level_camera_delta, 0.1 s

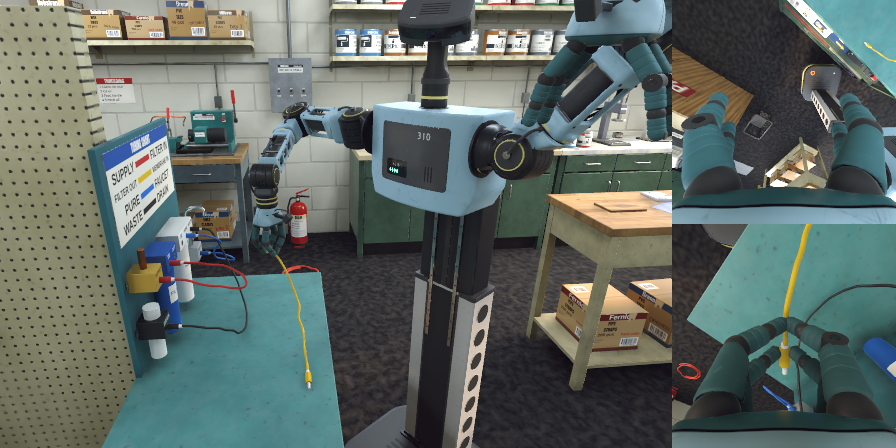R -193 516 1135, 2 100 -2, -61 0 -79, 0, tips 19 -2 130, 19 7 132, -19 12 131, -19 -11 130. L 295 65 497, 0 100 0, -65 0 76, 112, tips 19 66 131, 19 -66 131, -19 -66 131, -19 66 131. Base. Camera 724, 0 36 93, 100 0 0

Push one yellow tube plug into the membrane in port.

R451465497501460501500t500527479i500457462m500458467r500541467 L500500500500500500500 B500500500
